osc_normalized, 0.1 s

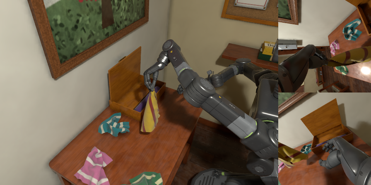R 469 -111 192, 37 80 -47, 90 -43 0, 38, tips 15 20 124, 21 73 125, 4 73 125, -12 74 122, -27 75 109. L 565 138 356, -32 49 -81, -88 -47 7, 0, tips 15 -45 125, 20 -56 127, 3 -47 126, -12 -47 122, -28 -49 109. Camera 237 894 982, 37 -69 -62, -88 -47 0

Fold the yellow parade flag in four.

[0.000, 0.000, 0.000, 0.000, 0.000, 0.000, 0.21, 0.000, 0.000, 0.000, 0.000, 0.000, 0.000, 0.000, 0.000, 0.000, 0.000, 0.000, 0.000, 0.000, 0.000, 0.000, 0.000, 0.000, 0.000, 0.000, 0.000, 0.000, 1.00, 0.000, 0.000, 0.000, 0.000, 0.000, 0.000, 0.000, 0.000, 0.000, 0.000, 0.000, 0.000, 0.000, 0.000, 0.000]
